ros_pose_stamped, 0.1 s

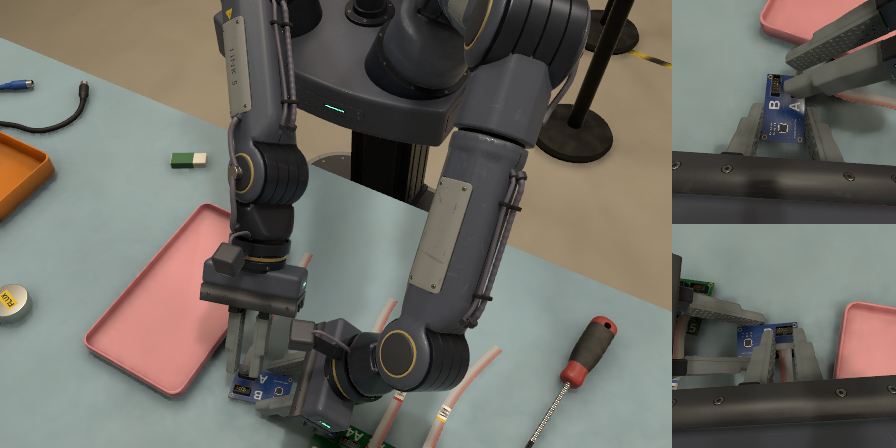R 617 221 40, 63 23 -74, 35 -94 0, 17. L 616 259 16, 25 -67 -70, -94 -35 0, 39. Camera 827 485 719, -51 -33 -79, -54 84 0
right_pose: {position: {x: 0.6170, y: 0.2209, z: 0.0402}, orientation: {x: -0.919, y: -0.164, z: -0.353, w: 0.064}}
right_gripper: {position: 0.0166}
left_pose: {position: {x: 0.6155, y: 0.2590, z: 0.0155}, orientation: {x: 0.757, y: -0.526, z: 0.319, w: 0.221}}
left_gripper: {position: 0.0389}

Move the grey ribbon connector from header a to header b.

right_pose: {position: {x: 0.6177, y: 0.2208, z: 0.0403}, orientation: {x: -0.919, y: -0.165, z: -0.353, w: 0.062}}
right_gripper: {position: 0.0003}
left_pose: {position: {x: 0.6148, y: 0.2586, z: 0.0075}, orientation: {x: 0.759, y: -0.527, z: 0.315, w: 0.218}}
left_gripper: {position: 0.0000}
